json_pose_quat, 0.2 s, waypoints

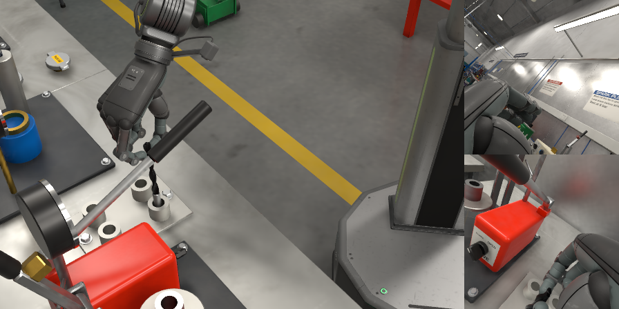R 503 -688 143, 12 9 -99, 84 -54 5, 1, tips 21 42 127, 22 67 129, 7 54 74, -12 51 66, -26 50 61. L 630 332 194, 83 -56 3, -49 -76 -43, 114, tips 18 13 147, 25 -124 148, 5 -124 149, -15 -125 145, -33 -123 122. Camera 1212 -440 855, -71 -10 -69, -13 99 -1
{"right": {"position": [0.503, -0.688, 0.143], "rotation": [0.011, -0.875, -0.478, -0.074], "gripper": 0.001, "thumb": [0.021, 0.042, 0.127], "index": [0.022, 0.067, 0.129], "middle": [0.007, 0.054, 0.074], "ring": [-0.012, 0.051, 0.066], "little": [-0.026, 0.050, 0.061]}, "left": {"position": [0.630, 0.332, 0.194], "rotation": [0.054, 0.603, -0.345, 0.717], "gripper": 0.114, "thumb": [0.018, 0.013, 0.147], "index": [0.025, -0.124, 0.148], "middle": [0.005, -0.124, 0.149], "ring": [-0.015, -0.125, 0.145], "little": [-0.033, -0.123, 0.122]}}

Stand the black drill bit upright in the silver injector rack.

{"right": {"position": [0.504, -0.687, 0.130], "gripper": 0.000, "thumb": [0.021, 0.047, 0.126], "index": [0.023, 0.061, 0.126]}, "left": {"position": [0.630, 0.331, 0.194]}}
